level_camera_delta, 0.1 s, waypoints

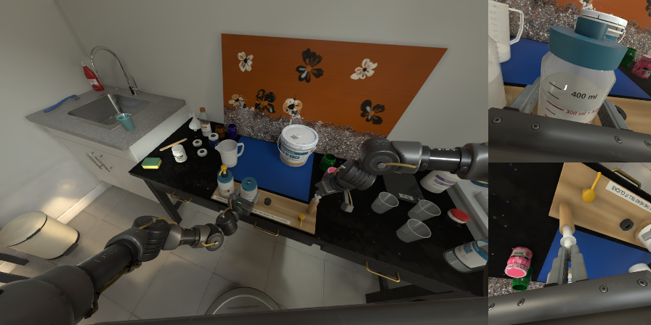R 315 570 378, -9 94 32, -97 0 -26, 7. L 28 688 465, 48 14 86, 87 0 -49, 79. Base. Head -3 46. Camera 747, 0 72 69, 100 0 0

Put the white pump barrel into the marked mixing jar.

R500439499500500500499 L500500500500500500497 E501500
